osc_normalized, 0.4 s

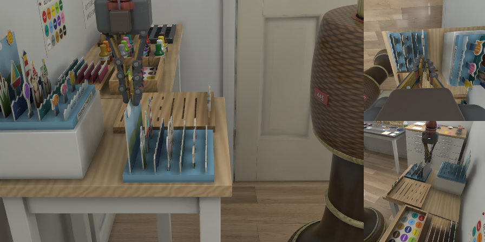R 701 147 941, 0 0 -100, 95 -31 0, 6. Camera 808 943 1261, -22 -87 -43, -96 26 -4

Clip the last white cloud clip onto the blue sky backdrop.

[0.000, 0.000, 0.000, 0.000, 0.000, 0.000, 0.71]
